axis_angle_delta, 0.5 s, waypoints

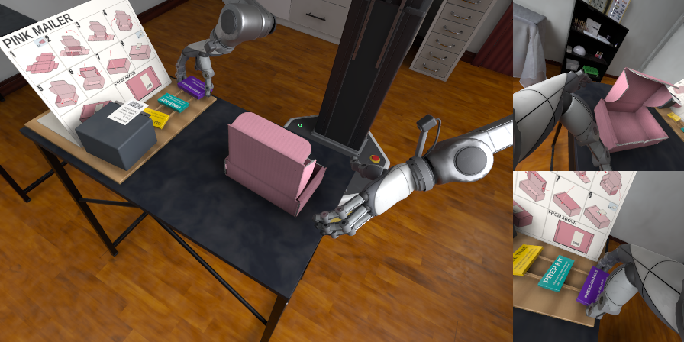R 502 -340 771, 20 -4 -98, -14 -99 2, 79, tips 11 4 134, 26 100 136, 7 99 135, -11 44 65. L 648 122 816, -3 -85 -53, -100 0 5, 104, tips 6 39 115, 25 -143 112, 6 -143 112, -11 -143 108. Base. Camera 1060 160 1308, -57 -28 -78, -52 85 7

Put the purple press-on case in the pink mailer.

right position: 0.9 2.3 3.7; rotation: 0.02 -0.15 0.99 3.3; gripper: 6.4; thumb: 0.0 1.2 0.0; index: 0.0 -0.4 0.0; middle: 0.0 -0.7 -0.1; ring: 0.0 0.2 -0.4
left thumb: 0.0 -0.1 0.1; index: 0.0 0.0 0.0; middle: 0.0 0.1 0.1; ring: 0.0 0.1 0.1
base: 0.0 0.0 0.0
